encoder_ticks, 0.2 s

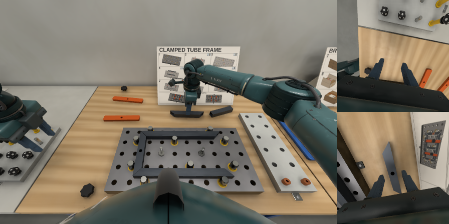R joints 81 14 -89 57 -96 83 -44, 582 -95 903, 0 1 -100, 100 -5 0, 48. L joints 77 89 -75 122 -90 91 120, 340 392 995, 1 0 -100, 100 -5 1, 48. Torso joints 420. Base. Head 0 45. Camera 111 0 1350, 71 0 -71, 0 -100 0
2965,2211,1033,2699,951,2996,1546,48,2924,3059,1192,3435,1028,3087,3417,48,420,0,0,2048,2048,2560

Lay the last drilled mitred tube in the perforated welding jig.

2954,2207,1026,2692,944,2986,1539,48,2924,3058,1192,3435,1028,3087,3417,48,420,0,0,2048,2047,2560
